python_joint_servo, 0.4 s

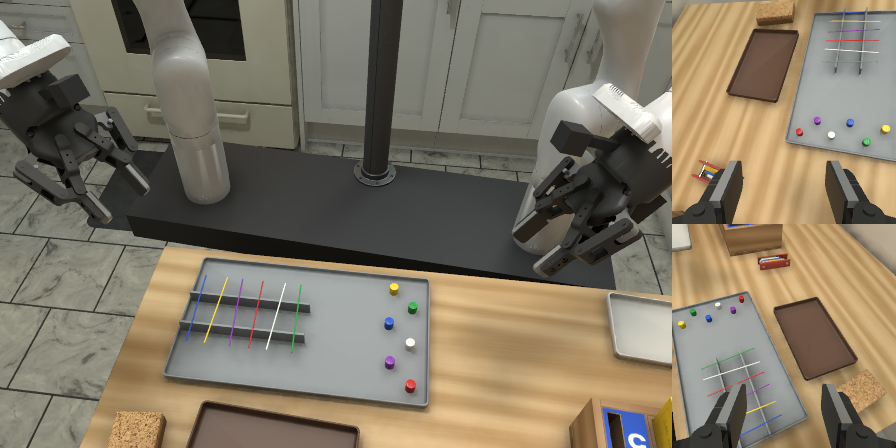R joints -65 6 -40 114 -50 72 117, 420 -250 1097, 30 71 -64, 94 -34 7, 50. L joints -31 -7 -8 122 -49 66 121, 386 235 1080, 35 -58 -73, -93 -29 -22, 55. Camera 825 90 1554, -66 -13 -74, -20 98 0
right.servo_j([-1.130, 0.099, -0.701, 1.995, -0.869, 1.254, 2.048])
right.gripper.move(0.050)
left.servo_j([-0.540, -0.116, -0.142, 2.137, -0.849, 1.156, 2.120])
left.gripper.move(0.055)

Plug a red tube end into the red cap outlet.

right.servo_j([-1.043, -0.116, -0.798, 2.234, -1.119, 0.892, 1.946])
right.gripper.move(0.032)
left.servo_j([-0.438, 0.010, -0.260, 2.146, -0.877, 0.958, 2.056])
left.gripper.move(0.039)
